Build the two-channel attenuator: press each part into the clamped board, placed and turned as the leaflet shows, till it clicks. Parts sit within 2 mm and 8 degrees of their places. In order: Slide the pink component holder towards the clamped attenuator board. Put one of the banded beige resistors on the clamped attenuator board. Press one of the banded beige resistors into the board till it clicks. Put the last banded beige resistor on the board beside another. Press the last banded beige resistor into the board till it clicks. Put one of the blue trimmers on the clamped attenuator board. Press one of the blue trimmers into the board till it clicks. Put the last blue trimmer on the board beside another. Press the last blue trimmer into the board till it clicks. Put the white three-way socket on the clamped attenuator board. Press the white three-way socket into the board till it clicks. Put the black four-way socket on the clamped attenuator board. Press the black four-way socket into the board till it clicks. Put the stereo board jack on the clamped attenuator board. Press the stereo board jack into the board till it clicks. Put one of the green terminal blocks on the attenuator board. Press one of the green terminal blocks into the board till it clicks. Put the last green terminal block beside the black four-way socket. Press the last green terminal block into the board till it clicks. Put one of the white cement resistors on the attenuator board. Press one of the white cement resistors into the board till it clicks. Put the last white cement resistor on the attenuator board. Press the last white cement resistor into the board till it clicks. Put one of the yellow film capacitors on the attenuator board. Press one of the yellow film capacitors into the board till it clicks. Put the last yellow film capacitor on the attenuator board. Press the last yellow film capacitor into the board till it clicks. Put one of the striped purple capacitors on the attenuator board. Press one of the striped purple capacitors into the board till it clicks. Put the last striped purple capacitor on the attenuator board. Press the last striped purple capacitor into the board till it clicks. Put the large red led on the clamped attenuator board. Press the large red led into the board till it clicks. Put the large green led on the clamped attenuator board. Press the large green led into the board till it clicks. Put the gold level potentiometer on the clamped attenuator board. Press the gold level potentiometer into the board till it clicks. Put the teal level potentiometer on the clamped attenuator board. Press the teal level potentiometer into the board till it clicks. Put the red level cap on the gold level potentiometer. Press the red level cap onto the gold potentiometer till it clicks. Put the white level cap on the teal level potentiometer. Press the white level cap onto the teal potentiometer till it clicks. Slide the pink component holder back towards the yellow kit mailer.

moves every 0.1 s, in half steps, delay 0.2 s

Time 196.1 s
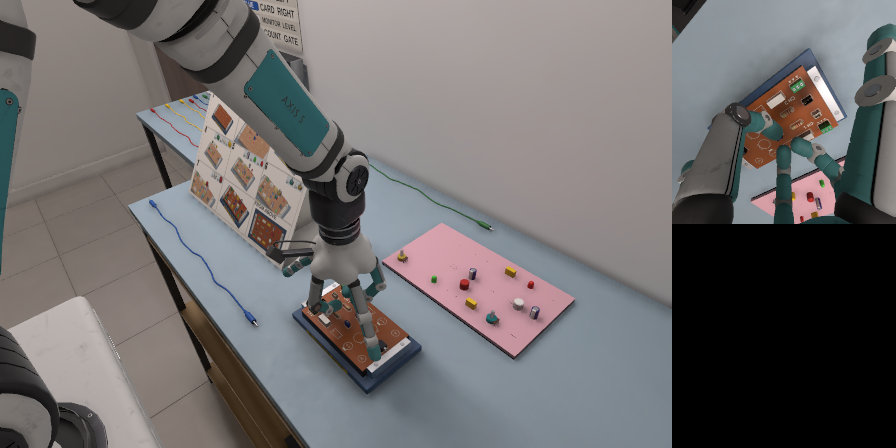C538 R496633370499600500578501562016t500484632i612464629m509513632r490513632l387463629e453494322

R625500536
R627498537
R627498537
R627498537500500496500
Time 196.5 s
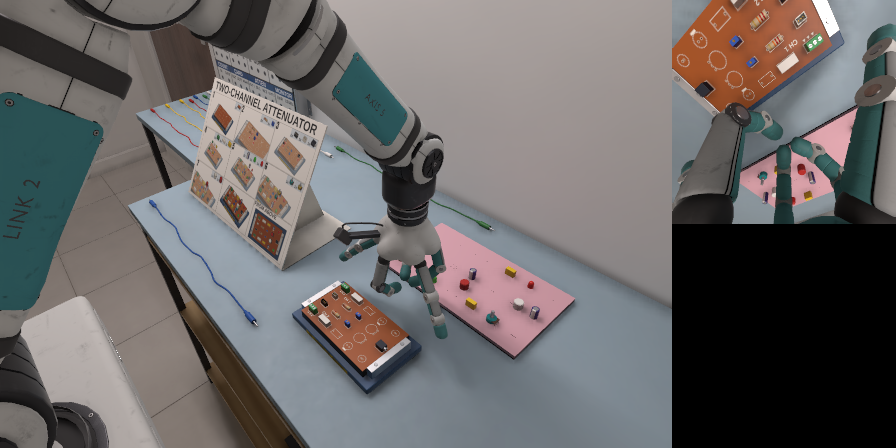C538 R523633379498600500579501562016t500484632i612464629m509513632r490513632l387463629e468506329

R624500538
R611502535
R598504530
R579508523
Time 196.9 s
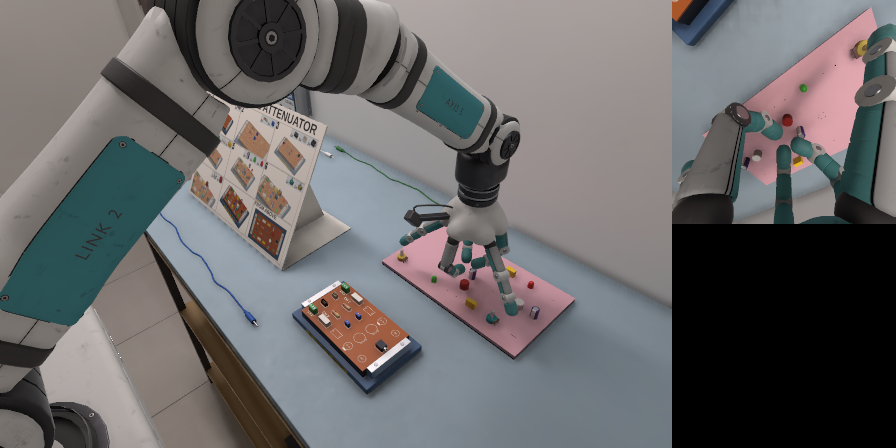C538 R551634388499600499578501562016t500484632i612464629m509513632r490513632l387463629e482525334

R560514517
R538516511
R518516506
R506510501
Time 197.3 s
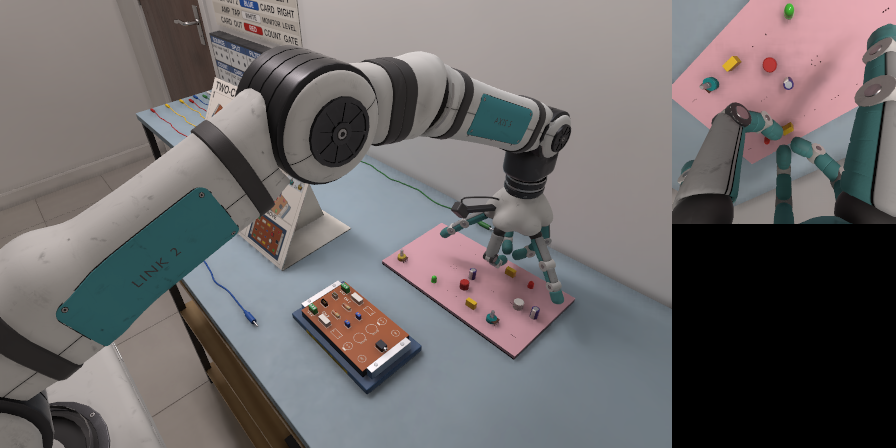C538 R567636393500600499579501562016t500484632i612464629m509513632r490513632l387463629e489541337

hold
hold
hold
R498506499
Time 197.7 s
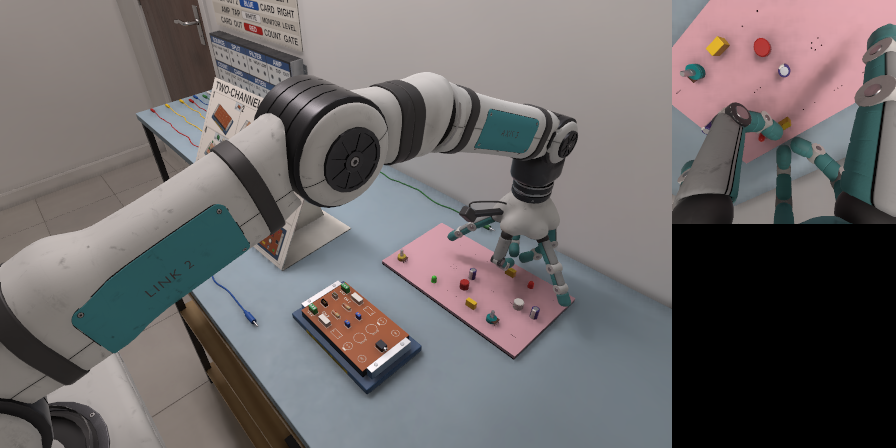C538 R569639393500600500579500562016t500484632i612464629m509513632r490513632l387463629e490543337

R500516500
R500522500
R498520499
R499514497
